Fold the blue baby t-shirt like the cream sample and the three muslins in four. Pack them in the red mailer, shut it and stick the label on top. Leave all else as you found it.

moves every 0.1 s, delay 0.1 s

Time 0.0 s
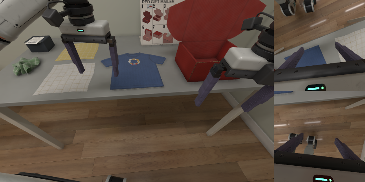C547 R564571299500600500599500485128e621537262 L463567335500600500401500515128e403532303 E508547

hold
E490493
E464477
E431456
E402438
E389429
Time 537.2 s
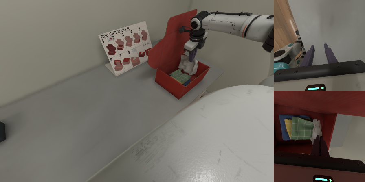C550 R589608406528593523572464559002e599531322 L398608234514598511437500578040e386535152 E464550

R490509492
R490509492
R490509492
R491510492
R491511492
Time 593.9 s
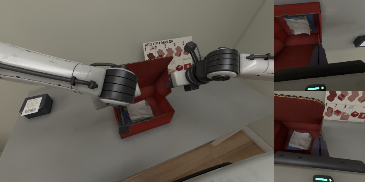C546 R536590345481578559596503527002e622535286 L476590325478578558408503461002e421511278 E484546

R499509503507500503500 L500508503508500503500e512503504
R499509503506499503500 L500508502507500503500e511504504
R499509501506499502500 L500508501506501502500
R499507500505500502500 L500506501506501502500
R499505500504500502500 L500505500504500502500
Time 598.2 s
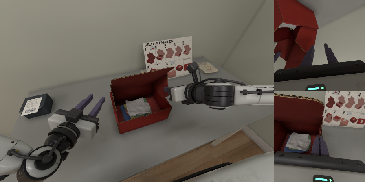C546 R536597347476564573596504528002e624540282 L457588326516528595403485521040e393517265 E484546

L500493501510515505504e467519468
L501492499510515505500e473515469
L503490498509515505500e479510471
L503488497509515505500e481507471
L504486496510514505504e483509472
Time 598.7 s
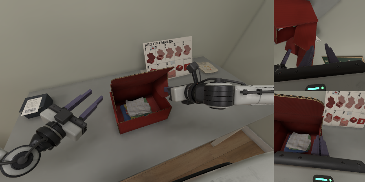C546 R536597347476564573596504528002e624540282 L457584327542513590416469544044e375526245 E484546

L504487496510514505500e485512473
L505487496510515505500e488511476
L505486495509515506500e491507479
L506486495509515506504e493507483
L506487495510514505500e497504492
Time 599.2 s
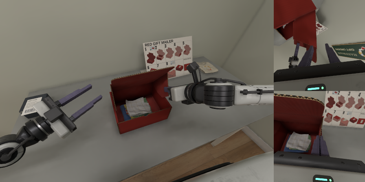C546 R536597347476564573596504528002e624540282 L460577325564504577434451558052e369531233 E484546

L505490495510514505500e500500499
L507490495509514505500e501498502
L509491494508513505504e502496505
L510491494508513505500e504494509
L511491494508513504500
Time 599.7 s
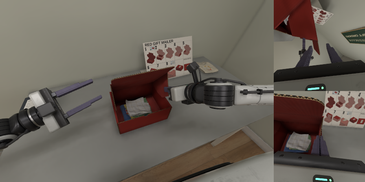C546 R536597347476564573596504528002e624540282 L463571322581499558455436562056e370529235 E484546

L512493495508512504500
L513493494508512504504
L514493494508512505500
L514493494508512505500
L511495496506509503500
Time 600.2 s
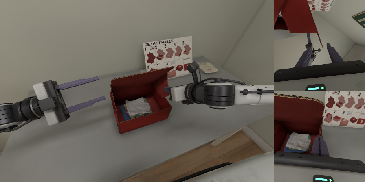C546 R536597347476564573596504528002e624540282 L470567319593499538475424560060e374523243 E484546

L505498498
hold
hold
L501500501500500500503
L509500503
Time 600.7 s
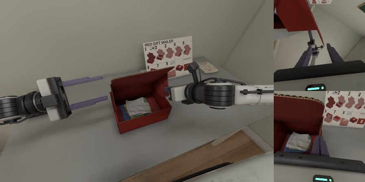C546 R536597347476564573596504528002e624540282 L472566318595500532480421558060e375523244 E484546

L516500506500500500495
L519500507
L517501507500500500490
L514500505
L512500504
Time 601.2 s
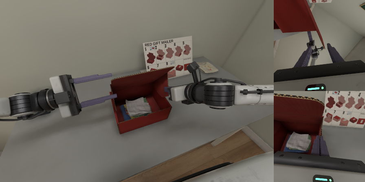C546 R536597347476564573596504528002e624540282 L481566321595500532480421558053e379524251 E484546

L508500503500499500497
L505501502
hold
hold
L500500500500500500483
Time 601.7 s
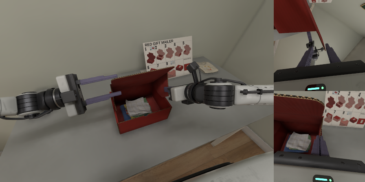C546 R536597347476564573596504528002e624540282 L483566322594500533480421558050e379525252 E484546

hold
hold
hold
L500500500500500500484
hold
hold
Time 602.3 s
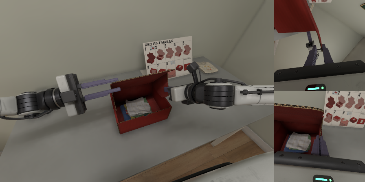C546 R536597347476564573596504528002e624540282 L483566322594499533479421558017e379525252 E484546

hold
L500501500500500500483
hold
hold
L500502500
hold
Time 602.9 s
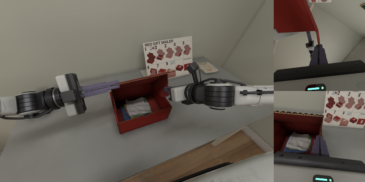C546 R536597347476564573596504528002e624540282 L483566322595500533480421558002e379524252 E484546

hold
hold
hold
R500500499499500500522 L500502500500500500500
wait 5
R500500501500499500500
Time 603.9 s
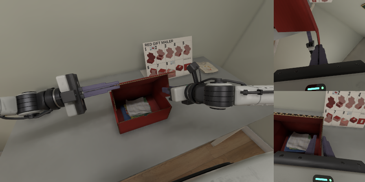C546 R535597346476564573596504528024e624540282 L484566322595500532480422559002e380524252 E484546

R500500501500498500500
R500501500500497500504
R500501500500497500500
R501499499500495500505 L499501501501500500500
R502497496500492500500 L500502500502500501500
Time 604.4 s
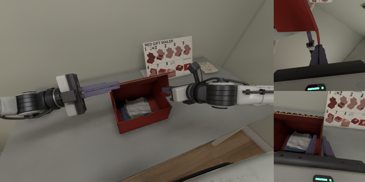C546 R536597346472564571594504534024e626540279 L484566322595500532480421559002e380524252 E484546

R503495493500491500507 L500503499504500501500
R504493490500490500500 L500503498506499502500
R504492489500490500500 L500504498508499503500
R504493491500490501500 L501504497509500503500
R505494495499492500500 L501505497510500503500
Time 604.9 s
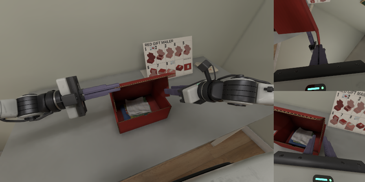C546 R537593342460564566587504549031e631538268 L484568321594500533482416552002e379526252 E484546

R509495501498495499500 L501506496511500503500
R514497506497497498505 L501507496513500504500
R520498508497498497500 L502508496514500505500
R522498509497498497503 L502510495515500505500
R520498508497498498500 L502511494516500505500
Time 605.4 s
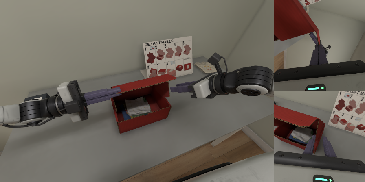C546 R546591344457569559583504556031e634537259 L485572318594500533490405530002e377531251 E484546

R516497507495500497506 L502511494516500505500
R511497505493501495500 L502512495516501505500
R507497505491502494505 L501512495517501506500
R506496506490503493500 L501513495517500506500
R505495505490503493503 L501514496517500505500
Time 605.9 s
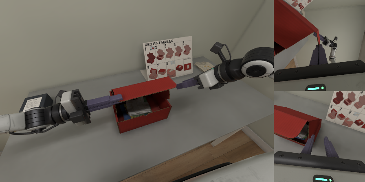C546 R552590347463578551584504554039e633537262 L486578315595500532499400504002e377536250 E484546

R505496505491503493500 L501514497517500505500
R505496506491503494503 L501513496517500506500
R504495505490503494500 L501513497517500506500
R503495505490503493500e486494527 L501514498517500506500
R501495505491503493500e485493526 L501515498518500506500
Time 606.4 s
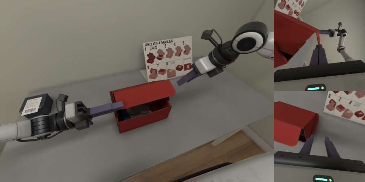C546 R554587350476590537587504549045e628536275 L486586314595500532509404474002e376544249 E484546

R501496504491503493505e485492524 L501515498517500506500
R501496503490503493500 L500515498517500505500
R500494503491503494505 L500514499517500505500
R498495501492504495500 L500514499517500505500
R495495500492504496505 L500514500517500506500
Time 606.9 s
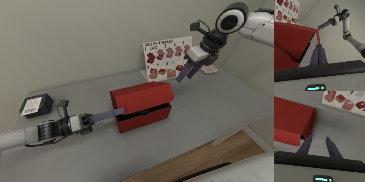C546 R555584351489597521590501544055e620532288 L487594313595500532519418446002e377551248 E484546

R493494500492504496500 L500514500516500506500
R492494499492504497505 L499514501516500505500e504508502
R491495499493504497500 L499513502516500505500
R489496498493504496505 L499512502516500505500
R488497497492504496500 L499511502515499505500e503505503
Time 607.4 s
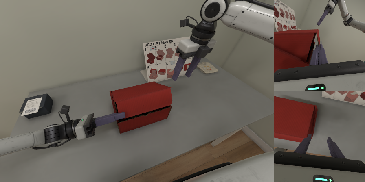C546 R550582351496600507593501536070e611529298 L486602313595500532526440424002e379557249 E484546

R487498495494503497500 L499509503514499505500e504503505
R487500495 L499508503513500504500
R484501493499500500504 L499507502511500504500
R480502492 L499506502509500503500
R477502491 L499506502508500503500
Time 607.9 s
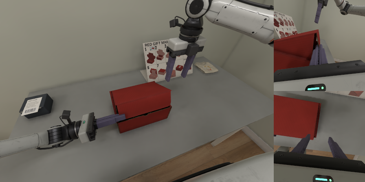C546 R542581348500600500594500533074e603527304 L486606315595500533530460413002e381560250 E484546

R475503490 L499505501508500502500
R473504489500500500504 L500505501507500502500e502502502
R471504488 L500504501506500502500
R469505487 L499503501505500502500
R467506485e482499509 L499503501504500501500
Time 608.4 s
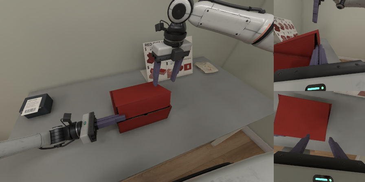C546 R526583341500600500594500533078e593527310 L486609315595500533531473409002e382562250 E484546

R474505488e484496507 L500503500503500501500
R488503495e493498503 L500501500
R498501499500500501505
hold
hold
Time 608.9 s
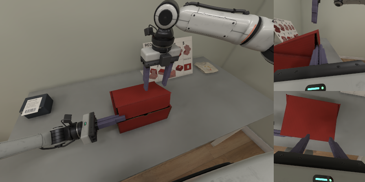C546 R519585338499600500594501533078e589527312 L486610316595500533532475409002e382562250 E484546

hold
R500500500500500500497
hold
hold
R500503499500500500507 L500501500503500501500
R500506498 L500501501505500501500e501499502
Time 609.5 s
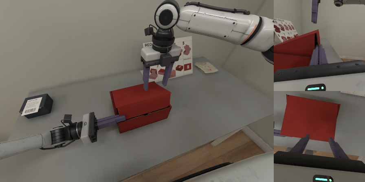C546 R519585338499600500594501533080e590527312 L486610316595500533532476408002e382562250 E484546

R501508498 L499502502505500502500
R501508498 L499502502505500502500
R501508498 L500503501505500501500e502500503
R501507498 L500503500504500501500
hold
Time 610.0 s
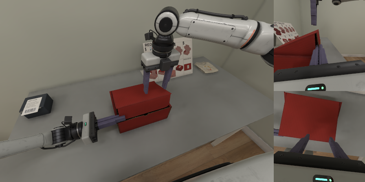C546 R520589337499600500594501533080e590528311 L486611316594500533532483407002e383562252 E484546

R500501499
hold
hold
R494506499 L500502500502500500500
R488512497 L500503500503500501500
R487514496 L500503500
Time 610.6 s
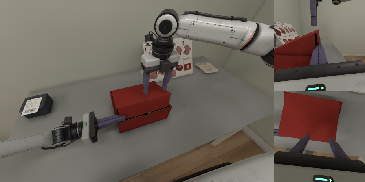C546 R519591337499600500594501533080e590529312 L485611316594500533532484407002e383562252 E484546

R490512497 L500503500502500501500
R493511497 L500503500503500501500
R495510498 L500503500
R498507500 L500502500
R500505500
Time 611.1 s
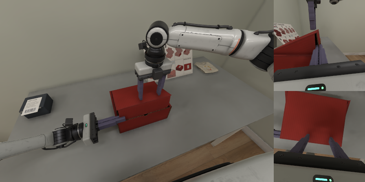C546 R514597335499600500594501533080e586532313 L486613316594500533533488406002e384563252 E484546

R500503500
hold
R500500500
hold
L500500499501500500515
R500501500 L500500499501500500507
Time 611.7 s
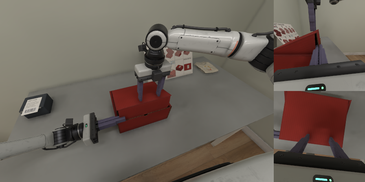C546 R514599335499600500594501533080e586533314 L486613316594500533533488406002e384563252 E484546

R500502500 L500500500
R500503499 L500500500
R501503499 L500501500
L500500499
R501503499
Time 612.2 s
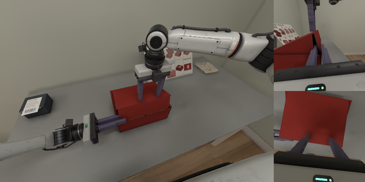C546 R514599335499600500594501533080e586533314 L486613316594500533533489406017e384564252 E484546

hold
hold
L498500498
L495500497
L490500496
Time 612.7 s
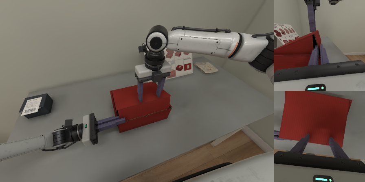C546 R514600335499600500594501533080e586533313 L485613315594500533533489406007e383563251 E484546

L486500495
L483499495
R500501500 L481499494
L480499493
R500502500 L481499493500501500508
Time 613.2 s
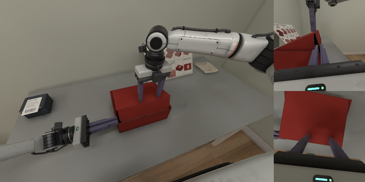C546 R514600335499600500594501533080e587533313 L476613312594500533533489406007e380561248 E484546

R500504500 L483497495
R500505499 L484497496500500500517
R501509498 L488498496
R501513496 L491498497
R502518495 L495498499
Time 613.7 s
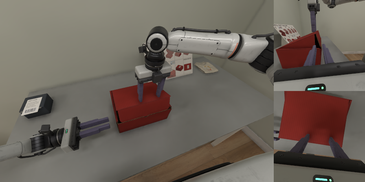C546 R514601335499600500594501533080e587534314 L468612310595500533532489406024e377558244 E484546

R501513497
R501513497 L500500500
R501514497
R501513498e500502500
R501512498
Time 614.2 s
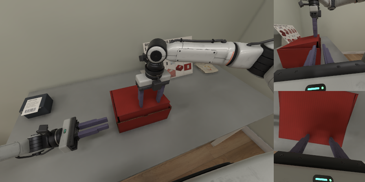C546 R515609333499600500594501533080e588537313 L467611309595500533532489406024e376557243 E484546

R500511499
R500511499
R500509500
R500507500
R500506500
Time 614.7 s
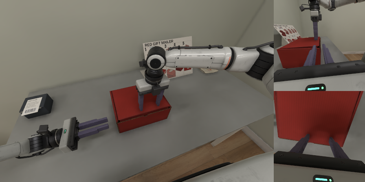C546 R515615332499600500594501533080e587539313 L467612309595500533532489406024e376558243 E484546

R500505500
R500504500
R500503500
hold
hold
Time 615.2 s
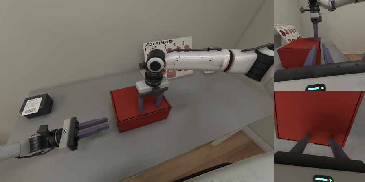C546 R515616332499600500594501533080e587540313 L467612309595500533532489406024e376558243 E484546

hold
R500502500
R500503500
hold
R500502501
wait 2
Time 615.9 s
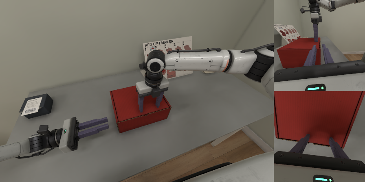C546 R515617332499600500594501533080e587541313 L467612309595500533532489406024e376558243 E484546

R500501500
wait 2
R500499500
R500496500
R500493500
R500491500500500500497
R501490501
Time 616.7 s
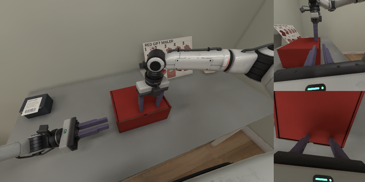C546 R515616332499600500594501533080e588540313 L467612309595500533532489406024e376558243 E484546

R502488502500500500493
R504486504
R506484505500500500490
R509482506
R509481506
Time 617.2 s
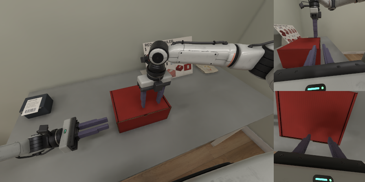C546 R517608334499600500594501533070e590537312 L467612309595500533532489406024e376558243 E484546

R505488503
hold
R500500501
hold
E502500
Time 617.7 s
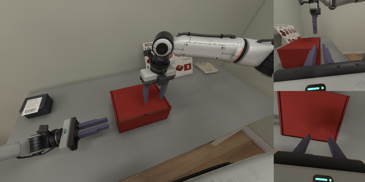C546 R519604335499600500594501533070e591535312 L467612309595500533532489406024e376558243 E484546

E519498
E548495
E580491
E601488
E605488
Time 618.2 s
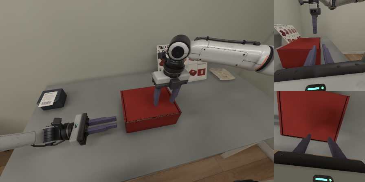C544 R541604328499600500599501512070e607536289 L485612314599500511511489401024e382558269 E497545

E588490
E556493
hold
hold
hold
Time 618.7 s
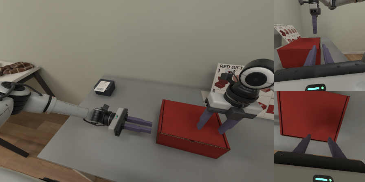C542 R574605306499600500597501476070e621537247 L516613313597500475475489404024e404559308 E517542

hold
hold
hold
L497500501498498501500
L494499503495496502500
L490499505493495503500
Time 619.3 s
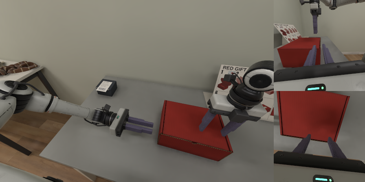C542 R575605305499600500597501475070e621537245 L516613313597500476476486404024e404559308 E518542

L488499506494495503500
L486500508494495503500
L485499509494496503500
L484499510494496503500
L483500510493495503500
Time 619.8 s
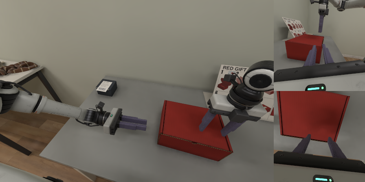C542 R575605305499600500597501475070e621537246 L508613318599504486487472405024e396555304 E518542

L480501512491493502500
L477501515489491501500
L473501518487489501500
L470502521487489501500
L467502523488490501500
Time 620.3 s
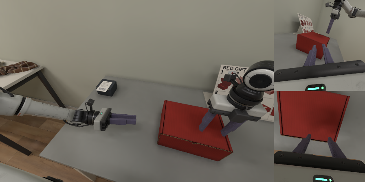C542 R575605305499600500597501475070e621537246 L495613327600506502504453412024e387552298 E518542

L466502524488490502504
L466502525487489502500
L467503525488489501500
L469504524488488499500
L470504524487487497500
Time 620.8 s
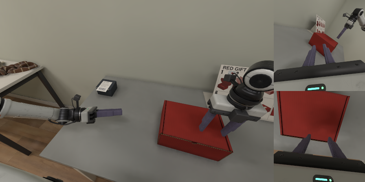C542 R575605305499600500597501475070e621537246 L479614339598510518520436426028e382549293 E518542

L469505525487487496500
L469505526487487496500
L470505526487487497500e493504490
L471506526487487497500
L473506524487487497500
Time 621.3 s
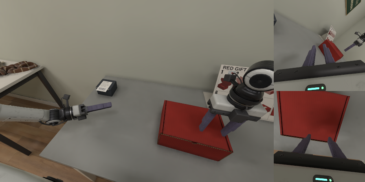C542 R575605305499600500597501475070e621537245 L462617352592511539531418451028e378549288 E518542

R500500500 L475505524488487496500
L477506523490488496500
L478506522493490495500
L479505521494491494500
L480506520494491494500
